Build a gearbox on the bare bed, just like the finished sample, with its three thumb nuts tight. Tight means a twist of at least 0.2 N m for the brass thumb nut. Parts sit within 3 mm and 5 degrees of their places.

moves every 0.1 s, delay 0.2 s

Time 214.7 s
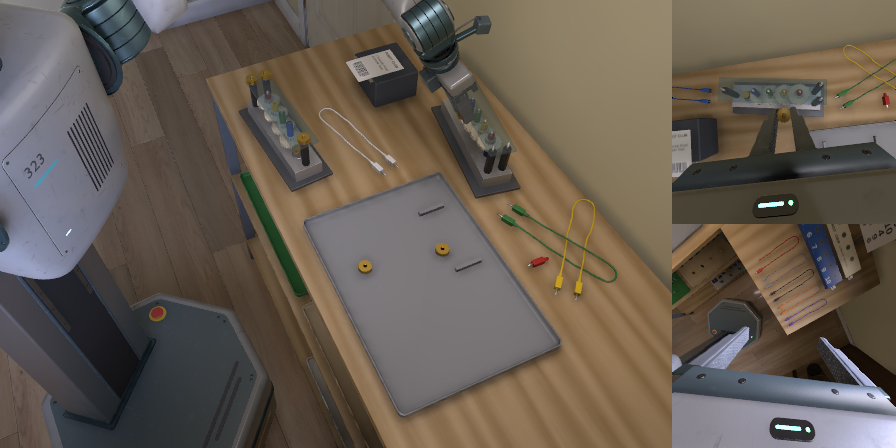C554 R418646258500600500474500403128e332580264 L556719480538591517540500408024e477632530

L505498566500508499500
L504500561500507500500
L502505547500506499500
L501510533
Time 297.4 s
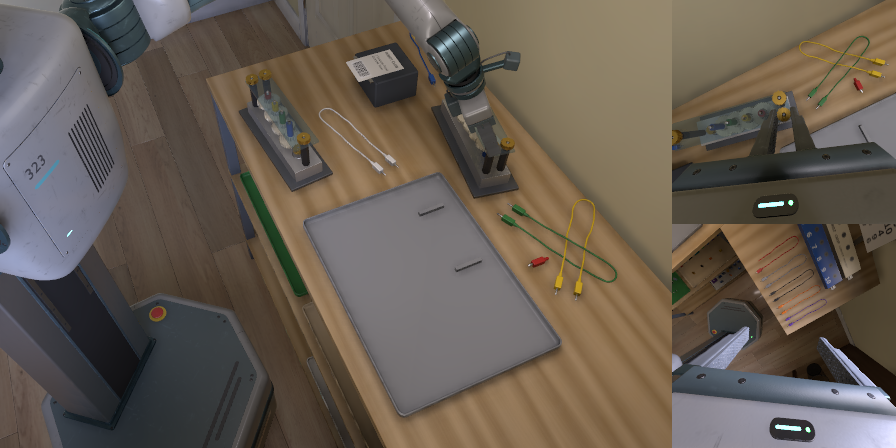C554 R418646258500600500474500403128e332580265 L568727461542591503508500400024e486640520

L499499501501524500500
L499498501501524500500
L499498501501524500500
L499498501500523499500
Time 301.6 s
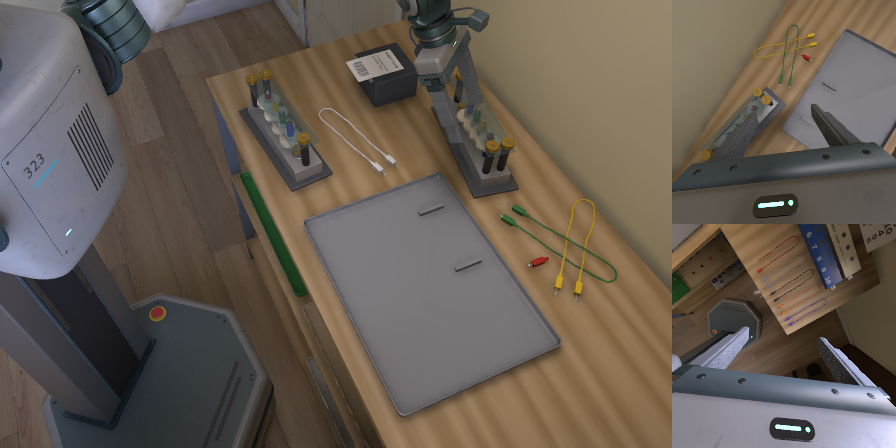C554 R418646259500600500474500403128e333579264 L552704456538591482457500410099e473633534

done
